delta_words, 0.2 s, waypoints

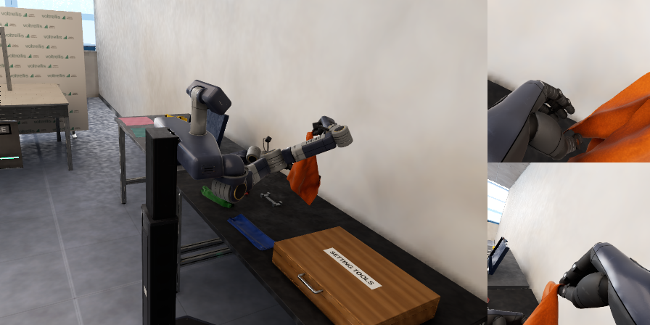R 356 458 1677, -31 64 70, 15 -69 70, 0, tips 15 40 125, 20 52 126, 3 50 125, -12 47 122, -27 49 109. L 326 661 1739, 70 21 -68, -70 0 -71, 32, tips 15 -24 124, 21 -70 125, 4 -71 126, -13 -71 122, -27 -73 110. Base. Camera 1799, 3 35 94, 100 -8 0

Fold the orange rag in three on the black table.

R right 0t502523491i499486495m501495497r500500500l499499500 L right 5 down 1 near 5 tipaway 0 open 1t500500500i500500500l500500500 B500500500
